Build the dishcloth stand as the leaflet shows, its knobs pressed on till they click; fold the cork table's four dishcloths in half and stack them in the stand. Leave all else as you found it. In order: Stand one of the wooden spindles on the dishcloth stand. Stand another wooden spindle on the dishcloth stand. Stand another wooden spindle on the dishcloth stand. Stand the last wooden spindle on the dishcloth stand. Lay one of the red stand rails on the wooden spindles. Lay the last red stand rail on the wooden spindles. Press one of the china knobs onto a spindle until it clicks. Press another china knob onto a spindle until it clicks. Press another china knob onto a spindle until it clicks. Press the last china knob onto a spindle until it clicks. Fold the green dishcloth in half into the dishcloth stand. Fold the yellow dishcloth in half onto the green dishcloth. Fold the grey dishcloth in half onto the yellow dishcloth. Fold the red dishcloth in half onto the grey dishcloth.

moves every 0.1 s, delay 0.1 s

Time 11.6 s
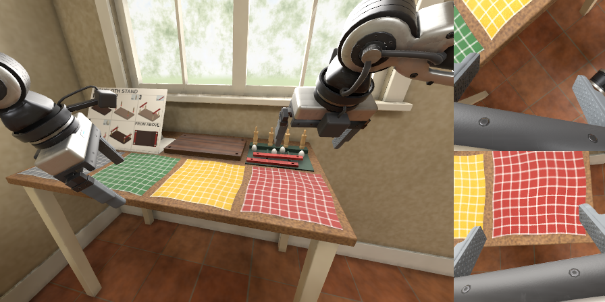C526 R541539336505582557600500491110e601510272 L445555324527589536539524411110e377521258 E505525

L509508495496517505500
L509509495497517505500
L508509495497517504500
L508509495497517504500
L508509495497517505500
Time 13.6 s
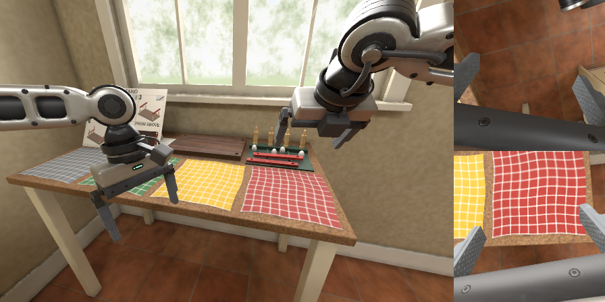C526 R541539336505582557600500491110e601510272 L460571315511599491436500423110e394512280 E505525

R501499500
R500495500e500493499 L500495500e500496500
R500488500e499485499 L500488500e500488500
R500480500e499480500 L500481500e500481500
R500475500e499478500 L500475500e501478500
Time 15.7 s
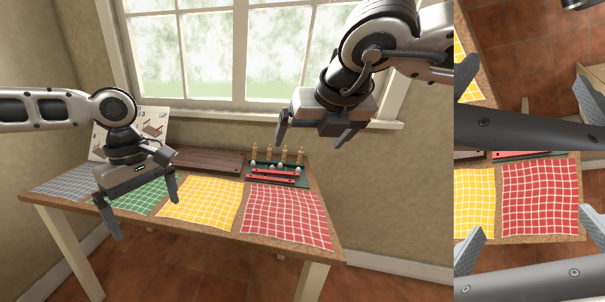C526 R541539336505582557600500491110e601509272 L460572317510599495441502419110e393514281 E505525

L499510511506488501500e497512503
L500511514508486500500e496513502
L501512516509483499500e495515502
L501511518511480497500e495518502
L502510520512478496500e494518501
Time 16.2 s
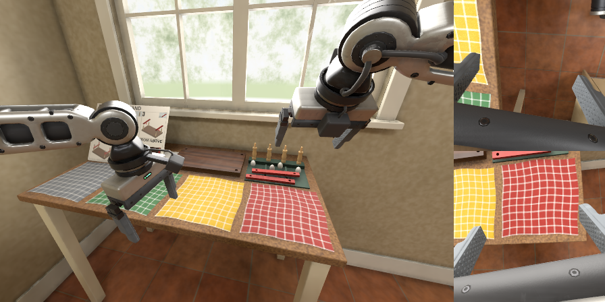C526 R541539336505582557600500491110e601509272 L460578325510599514467516407110e391522282 E505525

L502508521513477494500e494518500
L502506522514476491500e494520499
L502504522514475488500e494521498
L502500523515475485500e493522496
L503496522515475483500e494522496
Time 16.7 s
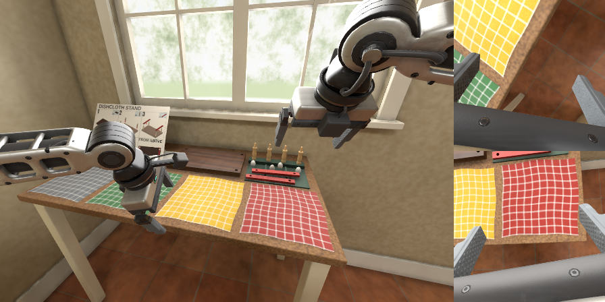C526 R541539336505582557600500491110e601509272 L461581337515588544517542411110e388533281 E505525

L502493520515475481500e494520495
L501490519515477479500e493519493
Re500501500 L499487517514479477500e492519491
L499485514514481477500e493518490
L498482511514482477500e494514491
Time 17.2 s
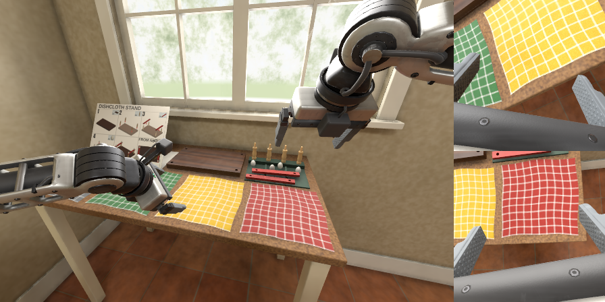C526 R541539336505582557600500492110e601509272 L461575347521564574568544442110e384544277 E505525

L498481509513485476500e494512490
L498480507511488477500e494513490
L498480504510490478500
L498482502510492480500
L498483500509494483500
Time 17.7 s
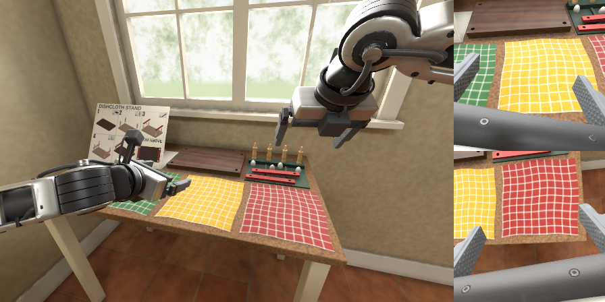C526 R541539336505582557600500491110e601509272 L460564350524537590593519468110e381549272 E505525

L498485499508496485500
L498487499506497487500
L499490499504498490500
L500493499504499493500
L500496499
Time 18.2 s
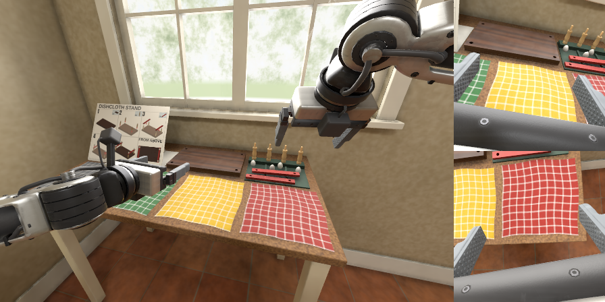C526 R541539336505582557600500491110e601509272 L460558349525522594597501474110e379552269 E505525

L499498500501500499500
hold
hold
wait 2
R498501499500500501500
R494502498499501505500
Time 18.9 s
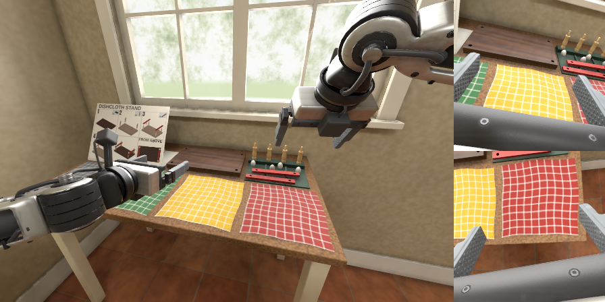C526 R541539336504582557600501491110e601509272 L459557349526521594597500474110e379552269 E505525

R490504496497501509500e502501499
R486506494496502513500e503500497
R482506492495502516500e504502497
R477505489493503520500e505503497
R473503486491505524500e506504497
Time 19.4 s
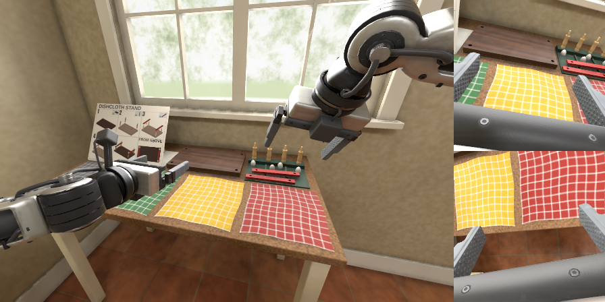C526 R532542332484585550595526486110e603510271 L459557349526521594597500474110e379552269 E505525

R469500484489506528500e507505496
R467496482486507532500e508507495
R466490480483509534500e509508495
R465482479480512537500e509507494
R466475480476513540500e510507493
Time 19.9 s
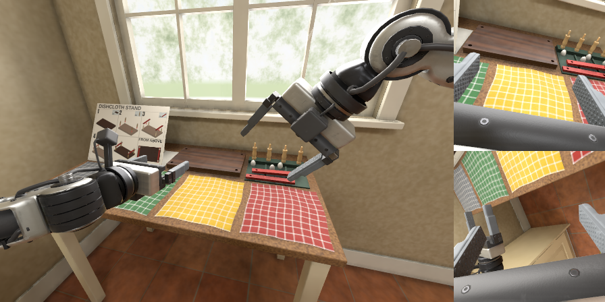C526 R514538322441573533560568458110e607514268 L459557349526521594597500474110e379552269 E505525

R470467483472514542500e510509493
R476459488468516543500e510510493
R484452493464516544500e510510492
R494448500461516546500e511511491
R505447510458517547500e511511490
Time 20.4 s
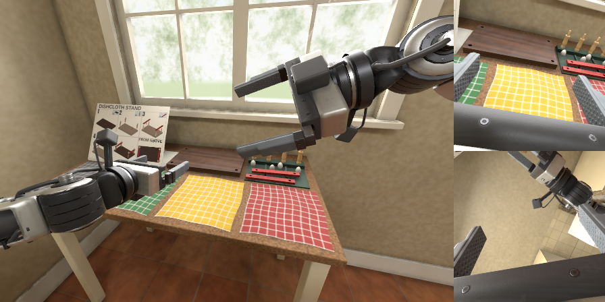C526 R503515317406524526486542410110e613518264 L459557349526521594597500474110e379552269 E505525

R516449519456517548500e510510490
R527455526454517548500
R539465533453517549500
R549477538453516550500
R557491540453516550500
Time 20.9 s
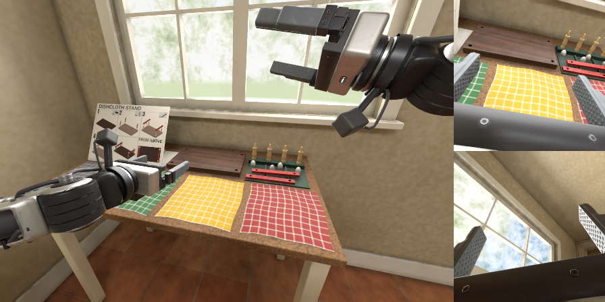C526 R520493332423476559469434431110e618524258 L459557349526521594596500474110e379552269 E505525

R561507539454517550500
R564523534455519549500e508508487
R564537528457520547500e507505486
R561548518459522546500e507506487
R556558508461523543500e506507488
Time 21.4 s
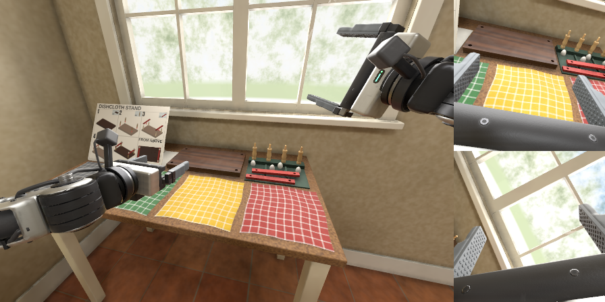C526 R554508349472494596542409506110e623528250 L459557349526521594597500474110e379552269 E505525

R551563496463524540500
R545565486465525536500
R538563477467526532500
R533558469469527529500
R528552463471526525500
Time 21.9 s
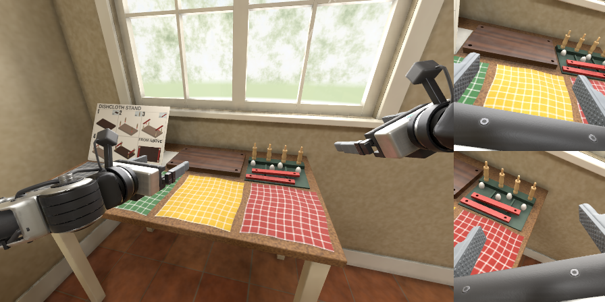C526 R578542340505549587594468513110e626533243 L459557349526521594597500474110e379552269 E505525

R523545460474525521500
R519538459477524517500
R515531460479522514500e503499488
R512524462481520511500
R510518466484517508500
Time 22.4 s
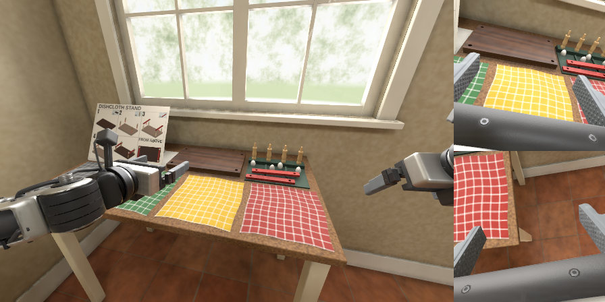C526 R588562317515584553597498476110e627534237 L459557349526521594597500474110e379552269 E505525

R507514471487514506500
R505510477490511505500
R504507483493508503500
R502504489495505502500
R501502495
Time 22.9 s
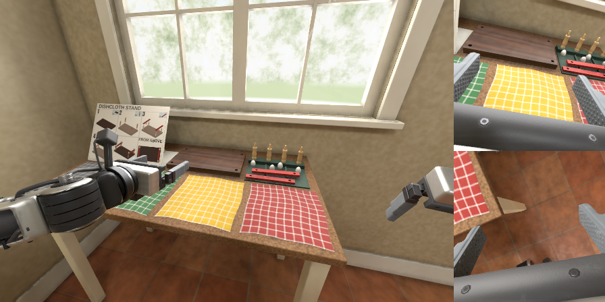C526 R591567305516592535591500459110e628535234 L459557349526521594597500474110e379552269 E505525

R501500499499501500500
R500500500
hold
hold
Le501509499
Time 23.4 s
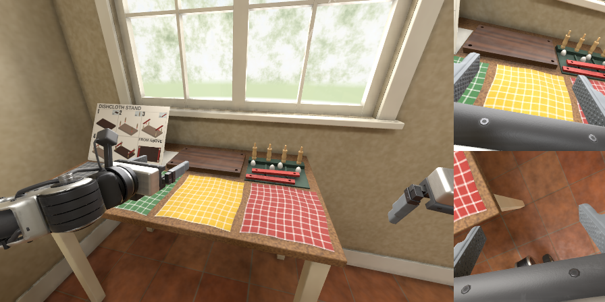C526 R591568305516593534591500458110e628535234 L459557349526521594597500474110e379552269 E505525

Le503516499
Le503519498
L501500500e505521499
Le507524499
L500500500e508526498
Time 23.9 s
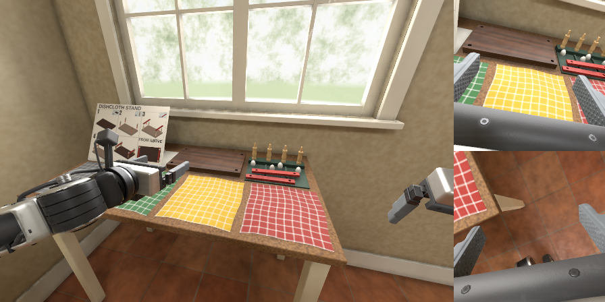C526 R591568305516593534591500458110e628535234 L460557349526521594596500474110e382562268 E505525

Le510527497
Le512528498
Le515530498
Le518532497
Le522533497
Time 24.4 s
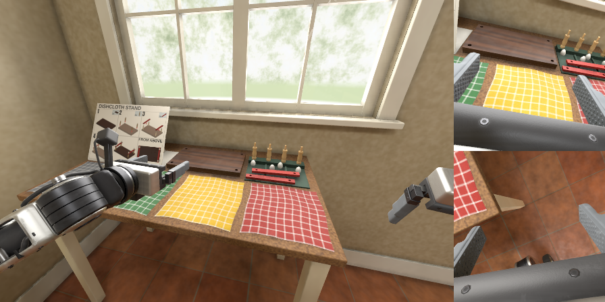C526 R591568305516593534591500458110e628535234 L460557349526521594596500474110e389578266 E505525

Le525533497
L500500500e529533497
Le532532497
Le535530497
Le539528497
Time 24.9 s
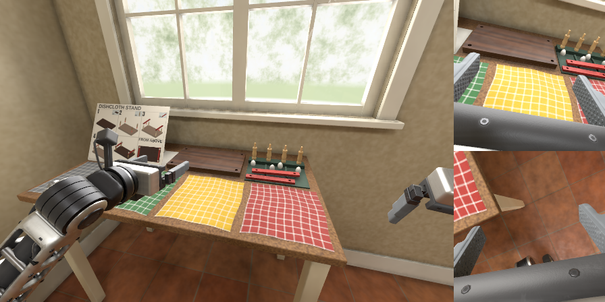C526 R591568305516593534591500458110e628535234 L460557349526521594596500474110e401593265 E505525

Le542525497
L500500500e543522497
Le545518497
Le547515497
Le540510498
